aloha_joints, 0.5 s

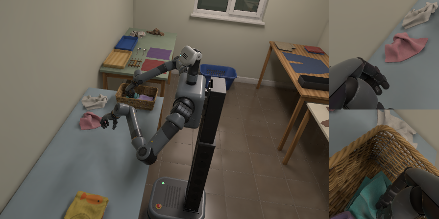R joints 29 83 -57 94 75 -42 19, 525 -471 851, -27 -3 -96, 96 7 -27, 0, tips 16 38 124, 24 50 125, 6 52 124, -13 47 121. L joints 28 45 -45 123 28 -75 44, 531 86 963, -1 -1 -100, -94 35 0, 35, tips 17 -21 123, 26 -73 124, 6 -73 124, -15 -73 121. Torso joints 711. Base. Camera 62 1423 2098, 7 -82 -57, -98 -15 9
[0.491, 0.790, -0.778, 2.147, 0.497, -1.310, 0.773, 0.37, 0.017, -0.021, 0.123, 0.026, -0.073, 0.124, 0.006, -0.073, 0.124, -0.015, -0.073, 0.121, 0.511, 1.452, -0.987, 1.641, 1.311, -0.727, 0.326, 0.00, 0.016, 0.038, 0.124, 0.024, 0.050, 0.125, 0.006, 0.052, 0.124, -0.013, 0.047, 0.121, 0.711, 0.000, 0.000, 0.000]

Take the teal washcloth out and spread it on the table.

[0.492, 0.790, -0.778, 2.147, 0.497, -1.310, 0.773, 0.37, 0.017, -0.021, 0.123, 0.026, -0.073, 0.124, 0.006, -0.073, 0.124, -0.015, -0.072, 0.121, 0.494, 1.429, -0.979, 1.620, 1.246, -0.650, 0.379, 0.00, 0.021, 0.068, 0.110, 0.022, 0.032, 0.116, 0.006, 0.044, 0.120, -0.012, 0.047, 0.121, 0.711, 0.000, 0.000, 0.000]
